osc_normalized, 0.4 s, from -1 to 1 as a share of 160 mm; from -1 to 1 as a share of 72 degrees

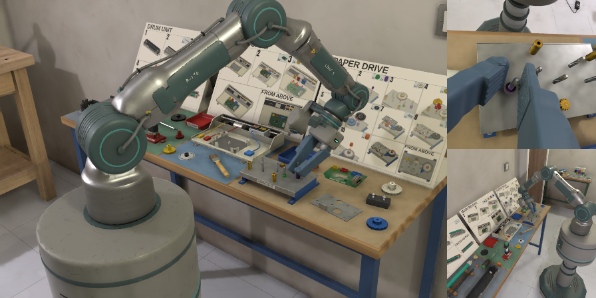R 391 -318 63, -49 50 -71, 68 73 5, 16. Base. Camera -778 -559 741, 83 31 -46, 33 -94 -6

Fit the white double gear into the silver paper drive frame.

[0.007, -0.081, 0.303, 0.006, 0.002, 0.075, 0.22, 0.000, 0.000, 0.000]
